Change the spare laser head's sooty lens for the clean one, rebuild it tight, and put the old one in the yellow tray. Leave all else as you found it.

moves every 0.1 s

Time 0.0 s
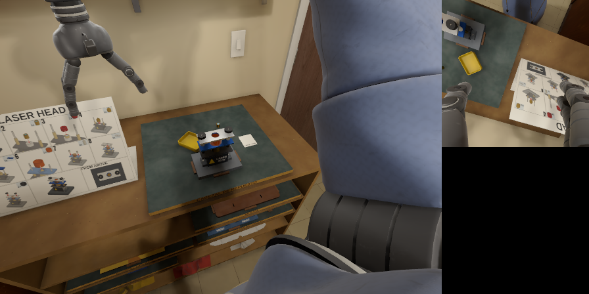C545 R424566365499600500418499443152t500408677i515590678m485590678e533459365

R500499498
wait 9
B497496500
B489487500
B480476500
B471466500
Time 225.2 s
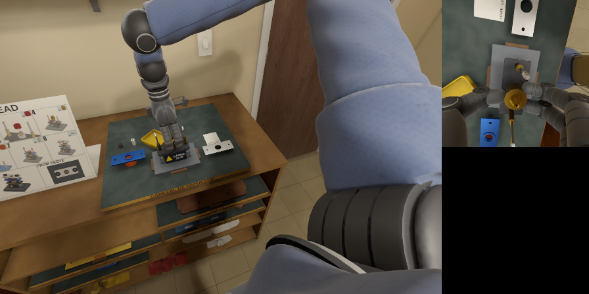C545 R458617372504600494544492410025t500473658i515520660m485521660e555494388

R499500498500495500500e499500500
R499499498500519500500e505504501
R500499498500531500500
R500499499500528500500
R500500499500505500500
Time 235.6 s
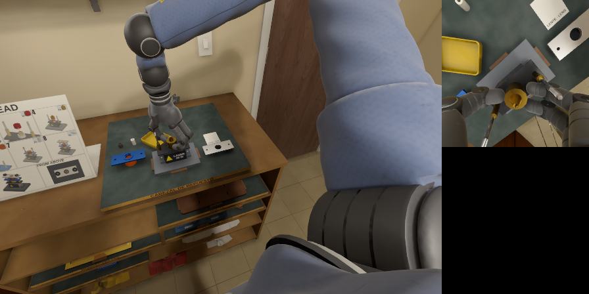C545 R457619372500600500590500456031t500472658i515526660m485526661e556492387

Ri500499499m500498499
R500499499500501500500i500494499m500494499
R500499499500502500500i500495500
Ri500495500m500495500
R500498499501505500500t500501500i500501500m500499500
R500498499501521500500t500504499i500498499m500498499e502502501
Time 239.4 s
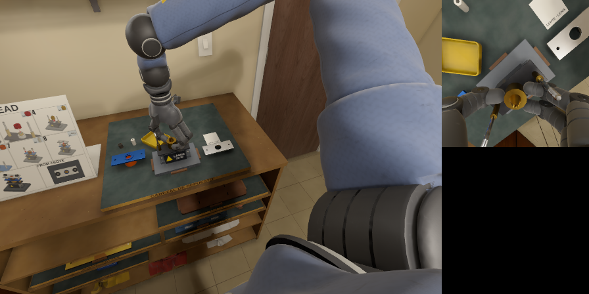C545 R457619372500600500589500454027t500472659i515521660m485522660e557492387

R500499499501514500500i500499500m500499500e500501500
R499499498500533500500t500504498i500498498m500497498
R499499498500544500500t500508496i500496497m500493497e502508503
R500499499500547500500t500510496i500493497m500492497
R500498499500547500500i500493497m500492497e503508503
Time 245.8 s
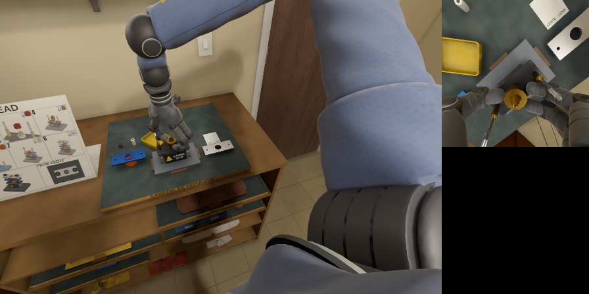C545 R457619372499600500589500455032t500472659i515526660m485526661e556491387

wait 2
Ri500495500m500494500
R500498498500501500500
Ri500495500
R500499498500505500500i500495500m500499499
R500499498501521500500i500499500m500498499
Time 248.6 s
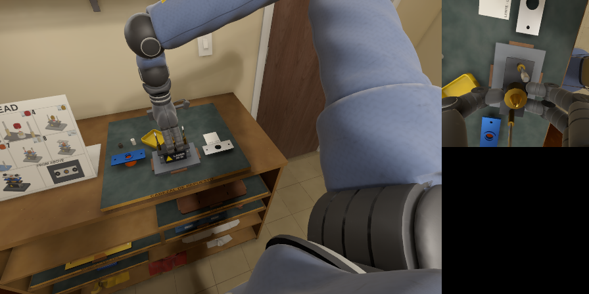C545 R457619372500600500550500413032t500472659i515526661m485526661e557494388

R500499498500452500500
R499499498500453500500e500495498
R500499498500465500500
R500498499500484500500i500500499
hold
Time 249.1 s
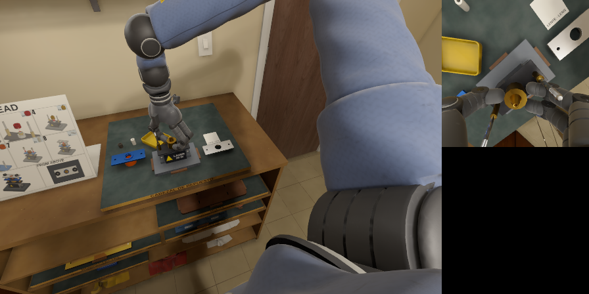C545 R457619372500600500590500456032t500472659i515526661m485526660e556491387

Rt500501499
Ri500499500m500499500
Ri500495500m500495500
R500498498500501500500
R500498498500502500500i500495500m500495500
R500499498501502500500i500501500m500499500
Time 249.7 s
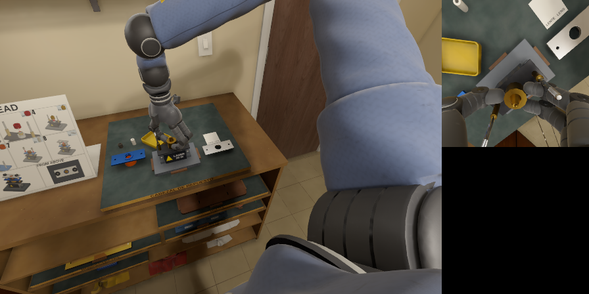C545 R457619372500600500589500454028t500472659i515522660m485522660e556491387

R500499499501514500500t500505499i500498499m500498499
R500499499500532500500t500508497i500496498m500496498e503506503
R500499499500544500500t500510496i500493497m500494497
R500499498500547500500e504508503
R500499498501548500500t500509496i500492497m500492497
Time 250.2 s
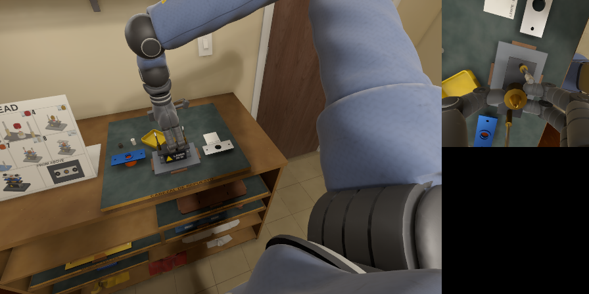C545 R457619372500600500541500409025t500474658i515521660m485522660e557494388

R500498498501548500500
R500499499500548500500e504508504
R500499499500548500500
R500499499501542500500
R500499499501524500500
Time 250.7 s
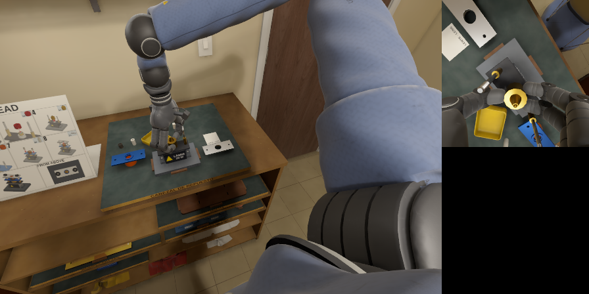C545 R457619372500600500461500408025t500474658i515521660m485522660e558498389

hold
hold
Ri500493497m500493497
R500499499501498500500t500504499i500497499m500497499
Rt500499500i500501500m500501500
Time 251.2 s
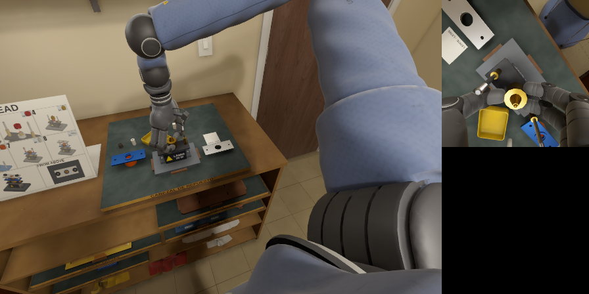C545 R457619372500600500460500408025t500474659i515522660m485522660e558498390

R500499499500495500500t500498500i500502500m500502500e501498499
R500499498500479500500t500497500i500503500m500503500e500496498
R500499498501462500500
R500499498500453500500e499496498
R499498499500452500500i500501500m500502500
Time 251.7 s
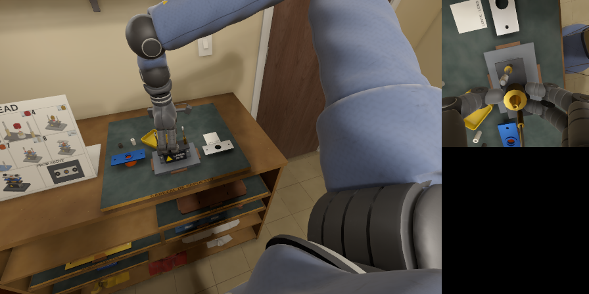C545 R457619372500600500516500401031t500471659i515525660m485525660e557496388

R499498499500452500500t500501500i500501500
R500499498500453500500i500501500e499495498
R499499498500453500500
R499498498500453500500t500501500e499494497
R500499499500465500500
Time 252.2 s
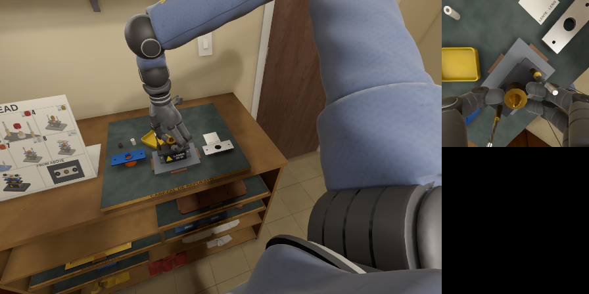C545 R457619372500600500586500449032t500472659i515526660m485526661e556492387

R500498499500484500500
hold
hold
Rt500501500i500499500m500499500
Rt500505500i500495500m500494500
R500499498501501500500t500501500
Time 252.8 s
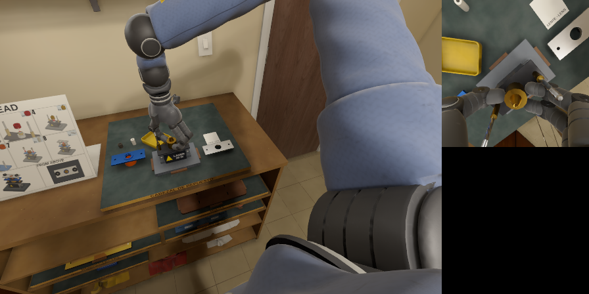C545 R457619372500600500589500455027t500474659i515523660m485524661e556491386

R500499498501502500500i500495500m500494500
R500499498500505500500t500500499i500499499m500499499
R500499499500521500500t500505498i500498498m500498498
R500499499500538500500t500508496i500496497m500495497e503507503
R500499499500547500500t500510496i500494497m500493497
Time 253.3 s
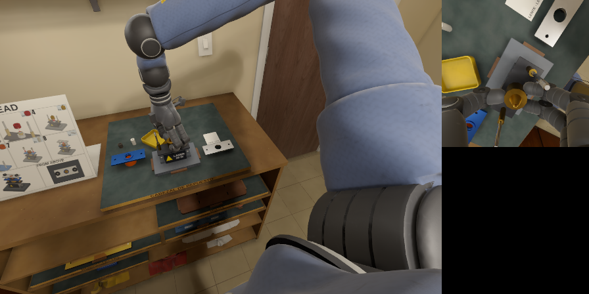C545 R457619372500600500572500430025t500474658i515522660m485522660e556493387

R500498499501548500500
R501498498501548500500t500510496i500493497m500492497e503507503
R501499498500548500500t500509496
R500499498500547500500e504507503
R500498499501547500500
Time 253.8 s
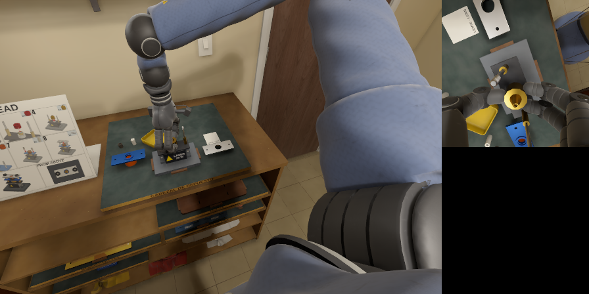C545 R457619372500600500481500402025t500474658i515522660m485522660e557496389

R500499498501535500500
R500499498501516500500
R501499499500504500500
hold
hold
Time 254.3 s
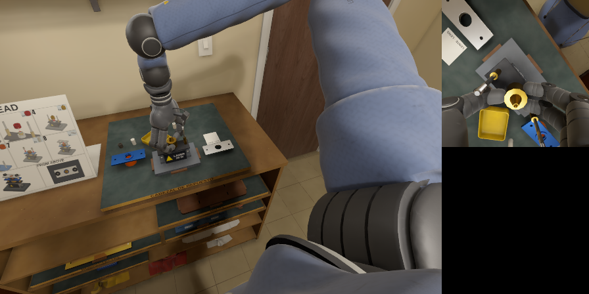C545 R457619372500600500458499409024t500475658i515522660m485522660e558498389

R500499498501499500500t500504499i500497499m500496499
Rt500499500i500500501m500500501
R500499498501498500500t500498500i500502500m500502500
R500499498500497500500t500497500i500503500m500503500
R500499499500486499500e500498500
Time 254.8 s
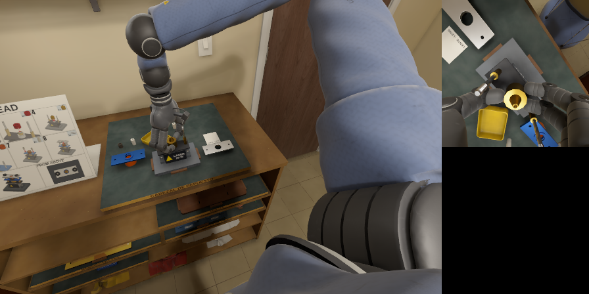C545 R457619372499600500463500407030t500472659i515524660m485524661e558498389

R500498499500468500500i500502500
R499498499500456500500t500501500e500494498
R500499498500453500500t500501500i500501500m500502500
R499499498501452500500i500501500e499495498
R499499499501452500500
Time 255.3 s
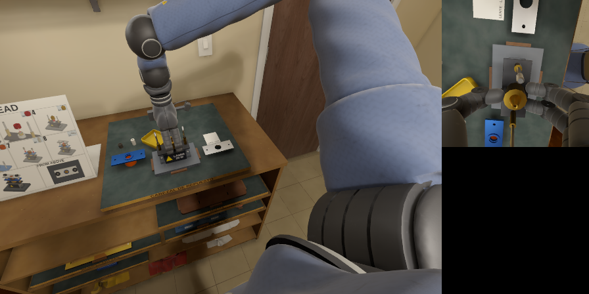C545 R457619372500600500544501410032t500471659i515525660m485526661e557495388

R499498499500452500500e499494497
R500498498500453500500
R500498498500458500500
R500499499500477500500
R500499499500493500500
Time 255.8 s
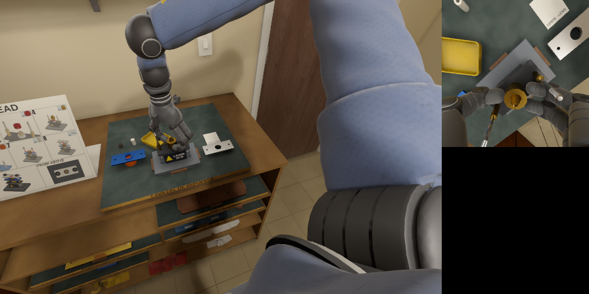C545 R457619372500600500590500455032t500472659i515526660m485526661e556492387

hold
hold
Rt500501500i500495500m500494499
R500498498500501500500
R500498499500502500500i500495500
R500499499500505500500i500495500m500495500
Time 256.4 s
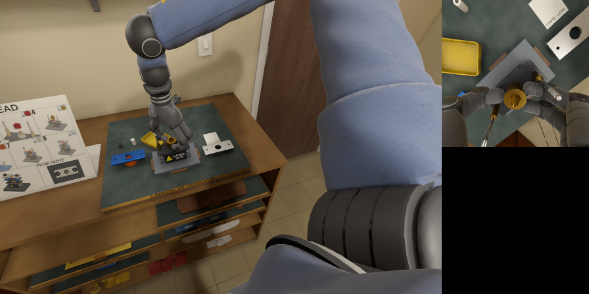C545 R457619372500600500589500454027t500472659i515521660m485522660e557492387

R500499499501521500500i500499500m500499500e500502501
R499499499501538500500t500504498i500498499m500497499
R499499499500546500500t500508496i500496497m500495497e502508503
R499499499500548500500t500510495i500493496m500492496
R500498499500548500500t500509496e503508503
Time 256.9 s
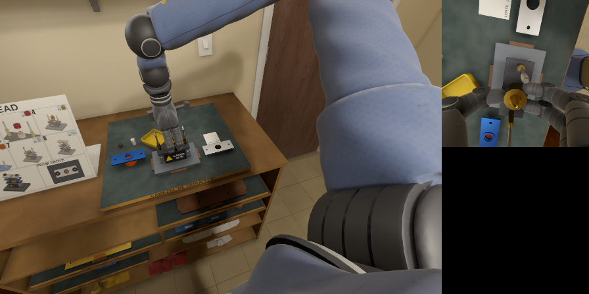C545 R457619372500600500534500406025t500474658i515521660m485521660e557494388

R500498499500548500500t500510496i500492496m500491496
R500498499501548500500e503508503
R500498499501548500500
R500498499501535500500
R500498499500516500500e501502501
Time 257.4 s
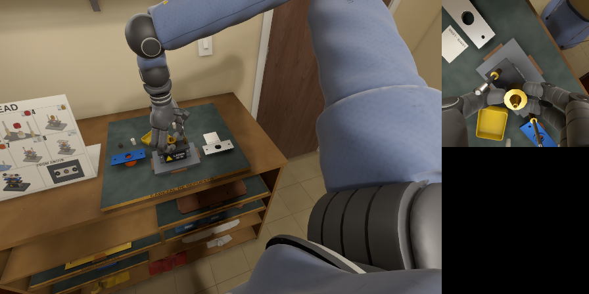C545 R457619372500600500462500408025t500474658i515521660m485522660e558498389

hold
hold
Rt500508497
R500498499501499500500t500504498i500496498m500495498
R500498499501498500500t500499500i500501500m500500501
Rt500498500i500502500m500502500
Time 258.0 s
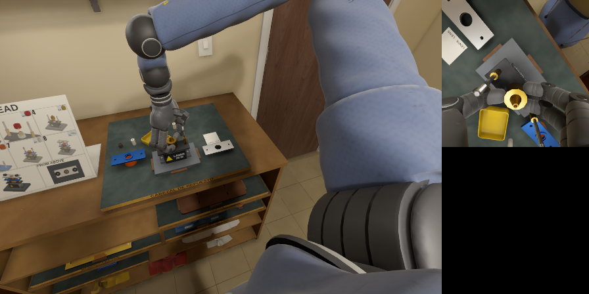C545 R457619372499600500459500409026t500474659i515521660m485522661e558498389

R500499499500495500500t500497500i500503500m500503500
R500499499500479500500
R500499498500462499500m500502500e499496499
R499498498500453499500t500501500i500501500
R499498498500452500500t500501500e499495498
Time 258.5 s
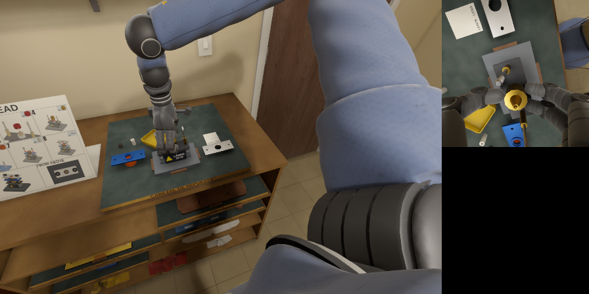C545 R457619372500600500507500400031t500471659i515524660m485525661e557496388

R499499498500453500500i500502500m500501500
R500499499500452500500e499494497
R500499499500452500500
R499498498500452500500
R499498498500464500500m500500499e501497499
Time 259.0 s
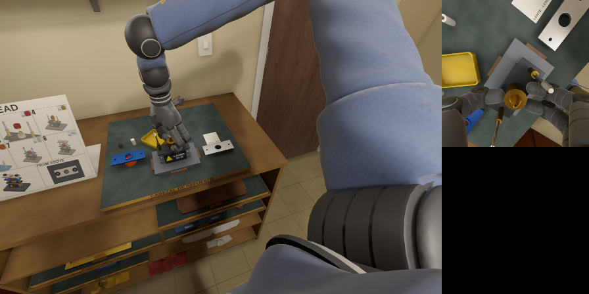C545 R457619372500600500583500444032t500472659i515526660m485526661e556492387

R500498499500485500500t500501500
R500498499500497500500
R500499498
R500499498i500499500m500499500
Ri500495500m500495500
R500498499500501500500
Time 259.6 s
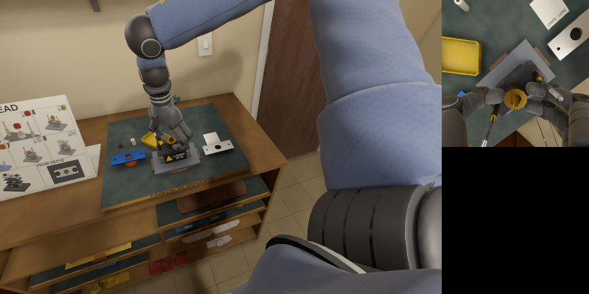C545 R457619372500600500590500456030t500472659i515525660m485525660e556491387

R500498499500502500500i500495500m500495500
R500499498501502500500i500495500m500499500
R500499498501514500500i500494500m500501500
R499499499500533500500t500503499i500499499m500498499e503507503
R499499499500544500500t500507497i500497497m500495498
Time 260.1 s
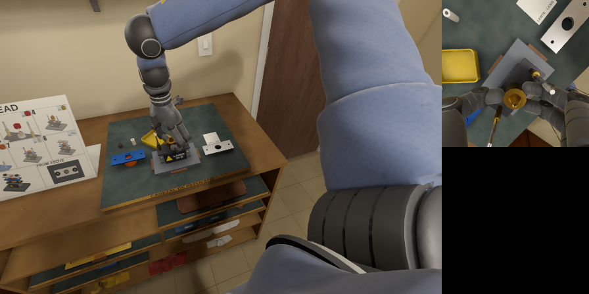C545 R457619372500600500576500435027t500472659i515520661m485523660e556492387

R499499499500547500500t500510496i500494496m500492497e504508504
R500499498500548500500i500493496
R500499498501548500500t500510496i500491496m500491496e504509504
R500499499501548500500
R500499499501548500500e503507503
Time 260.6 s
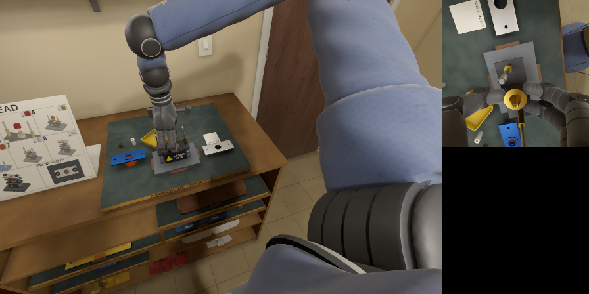C545 R457619372500600500496500400025t500474659i515521660m485522660e557497389

R500499499500541500500t500509496m500491497
R500499499500523500500
R500499499501508500500
R500499499501501500500
hold
